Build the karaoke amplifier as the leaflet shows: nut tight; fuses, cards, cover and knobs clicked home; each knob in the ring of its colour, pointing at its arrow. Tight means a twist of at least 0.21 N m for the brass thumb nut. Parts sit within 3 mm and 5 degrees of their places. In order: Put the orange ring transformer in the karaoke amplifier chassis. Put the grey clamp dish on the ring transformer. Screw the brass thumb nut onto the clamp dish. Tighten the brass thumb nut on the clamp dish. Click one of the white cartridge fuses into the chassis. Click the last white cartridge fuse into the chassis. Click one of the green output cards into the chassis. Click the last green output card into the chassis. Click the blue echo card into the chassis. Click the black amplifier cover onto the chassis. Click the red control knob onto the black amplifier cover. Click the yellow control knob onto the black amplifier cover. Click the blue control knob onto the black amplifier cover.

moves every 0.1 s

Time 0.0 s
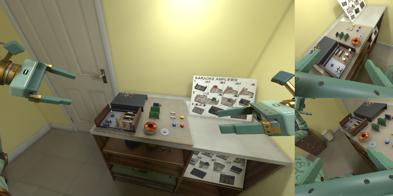C532 R556553306421550535553529580110e621575238 L432542335568556547525542413110e384578283 E522533

L500500500500500500490
L506504503499496500500
L516511507497491501500
R500499499 L527520513495484501500
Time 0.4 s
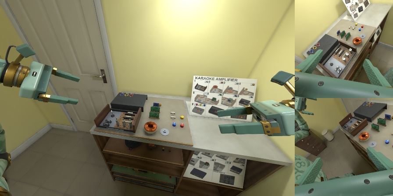C532 R556553306421550535553529580110e621575238 L437545337563558551532540414100e386579284 E522533

L536527519493479501500
L542531523493475500500
L544532524492473499500e504489517
L542530520493474498500e499476519
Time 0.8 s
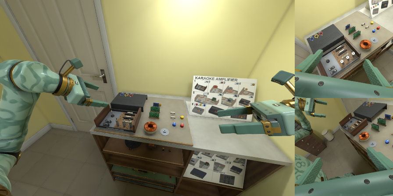C532 R556552306421550535553529580110e621575238 L454558347543565563561530427100e388578289 E522533

L538528515494477498500
L535525511494480498500
L530520508495483497500e512476527
L523515505497488497500e502467518
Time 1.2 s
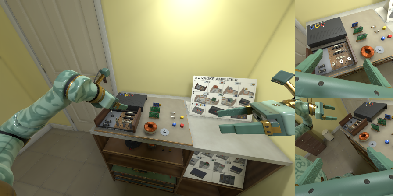C532 R556553306421550535553529580110e621575238 L468568351527569567580523444100e392569300 E522533

L518512502498490498500e500461516
L517512501497490498500e505461518
L517512502497490498500e510460518
L518513501497489498500e514460519
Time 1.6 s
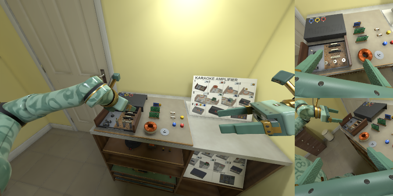C532 R556552306421550535553529580110e621575238 L475573352519571568588519456100e394553307 E522533

L520513499497489497500e521459520
L521514498497488497500e527462521
L521515498497488497500e533469520
L523517497497486497500e539476521
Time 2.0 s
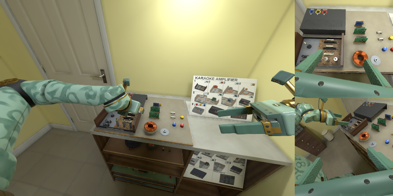C532 R556552306421550535553529580110e621575238 L484579352510573568595514471100e405537316 E522533

L532523495497482496500e556481525
L543530492497477494500e574486526
R501500500 L548534492497475493500e578496521
L544536493497477493500e573501512
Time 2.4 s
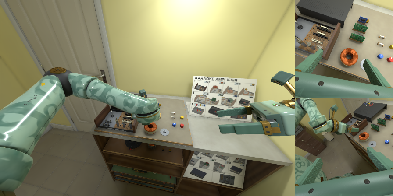C532 R556553306421550535553528580110e621575238 L499591350496575566600506499100e432532326 E522533

L532536498498483494500e555504505
L519530504500489496500e535504501
L508518503e517504500
L502507501499499499500e504502500
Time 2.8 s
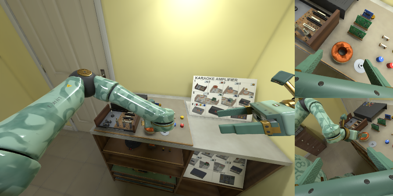C532 R556553306421550535553529580110e621575238 L509603350488576564599501517100e450534327 E522533

hold
hold
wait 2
L500499499
hold
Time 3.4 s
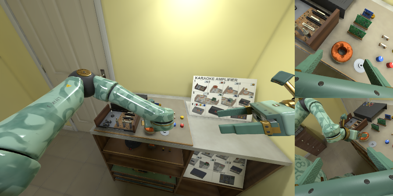C532 R556553306421550535553529580110e621575238 L509603350489577563599500517100e449534327 E522533

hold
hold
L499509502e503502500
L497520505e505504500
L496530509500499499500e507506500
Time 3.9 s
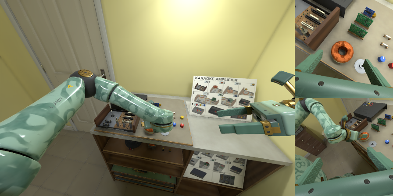C532 R556553306421550535553529580110e621575238 L509606351489577563599500517100e450534328 E522533

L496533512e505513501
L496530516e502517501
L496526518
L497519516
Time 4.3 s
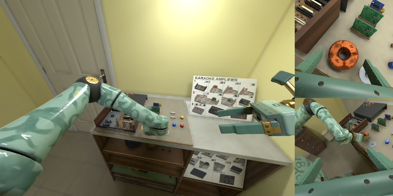C532 R556553306421550535553529580110e621575238 L507618357489577563598499518100e451540328 E522533

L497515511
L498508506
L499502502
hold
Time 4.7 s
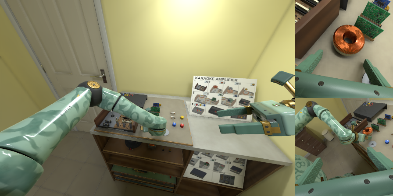C532 R556553306421550535553529580110e621575238 L506624361489577563598499518100e451544328 E522533

hold
L501490495
L502479492501499500500
L504470499503493501500
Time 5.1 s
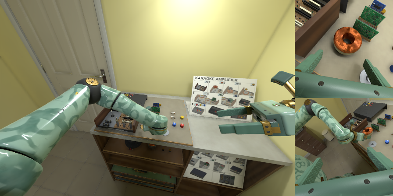C532 R556553306421550535553529580110e621575238 L507618359488576564598499519100e451541328 E522533

L505470510505487501500
L503485518505487501500
L499502519504491501500
L497507513
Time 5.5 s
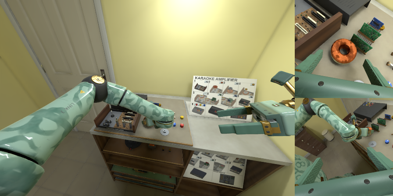C532 R556553306421550535553529580110e621575238 L508614366477572565594499534100e457539327 E522533

L499503504
L500500500500500500500
hold
hold
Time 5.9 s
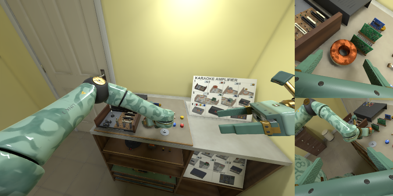C532 R556553306421550535553529580110e621575238 L508615367477572565594499535100e458540327 E522533

L498506505
L496512510
L494516514
L494517515
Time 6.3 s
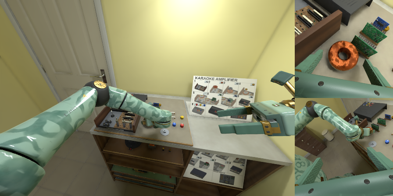C532 R556553306421550535553529580110e621575238 L506620372476572565594499535100e457543327 E522533

L495514513
L496510509
L498505504
hold
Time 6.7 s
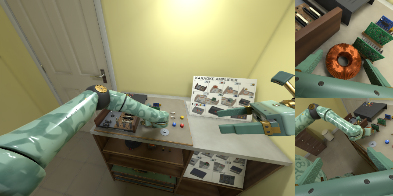C532 R556553306421550535553529580110e621575238 L505624375476572565594499535100e457547327 E522533

hold
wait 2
L500500500500500500460
L500500500500500500460
L500500499500500500460
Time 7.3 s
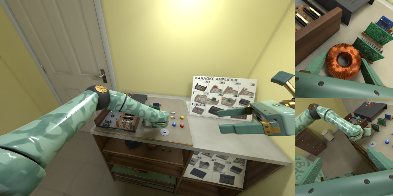C532 R556553306421550535553529580110e621575238 L505624375476572565594499535079e457547327 E522533

L500499499500500500490
L500494499500500500490
L500484500500500500490
L498468501501499500500
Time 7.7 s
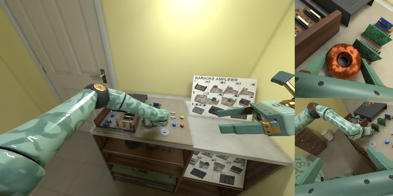C532 R556553306421550535553529580110e621575238 L505621375477572565594499535079e456546327 E522533

L493454501501498500500
L480448503501495500500
L464452507501492500500
L450465511500489500500
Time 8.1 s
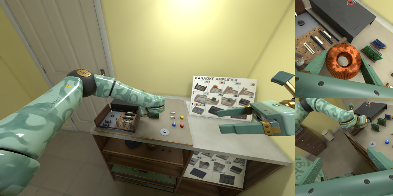C532 R556553306421550535553529580110e621575238 L494602377472572563591499542079e448533327 E522533

L442480513500487500500
L437490513501485501500
L436494513501485501500e466495495
L436496512500486500500e467497494
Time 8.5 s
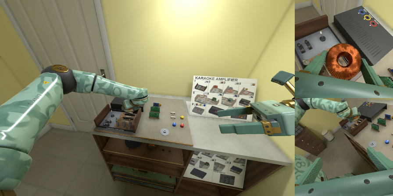C532 R556553306421550535553529580110e621575238 L472599382460572557582500558079e432530326 E522533

L437497513501486500500e466500492
L439500512501486500500e472503493
L442502511501487501500
L455507508500490501500
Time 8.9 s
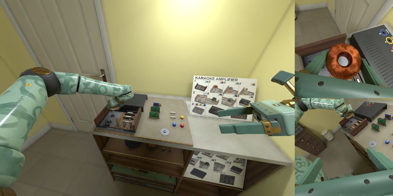C532 R556552306421550535553529580110e621575238 L443601388449572547568499574079e420531322 E522533

L470511505500493500500
L485511502501496500500
L495504500
hold
